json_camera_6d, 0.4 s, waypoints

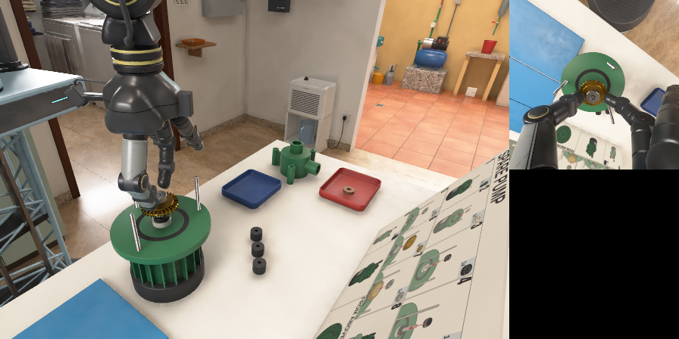R -151 25 488, -4 86 52, 12 -51 85, 33, tips 0 -29 176, 30 122 159, 0 27 178, -30 125 157. Base. Camera 467, 3 -86 -51
{"arm": {"position": [-0.151, 0.025, 0.488], "rotation": [-0.991, -0.097, 0.087, 0.124, -0.508, 0.853], "gripper": 0.033, "thumb": [0.000, -0.029, 0.176], "index": [0.030, 0.122, 0.159], "middle": [0.000, 0.027, 0.178], "ring": [-0.030, 0.125, 0.157]}, "base": [0.000, 0.000, 0.000]}

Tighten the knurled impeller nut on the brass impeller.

{"arm": {"position": [-0.151, 0.029, 0.490], "rotation": [-0.889, 0.205, -0.408, -0.455, -0.472, 0.755], "gripper": 0.033, "thumb": [0.000, -0.030, 0.176], "index": [0.030, 0.125, 0.157], "middle": [0.000, 0.027, 0.178], "ring": [-0.030, 0.125, 0.157]}, "base": [0.000, 0.000, 0.000]}
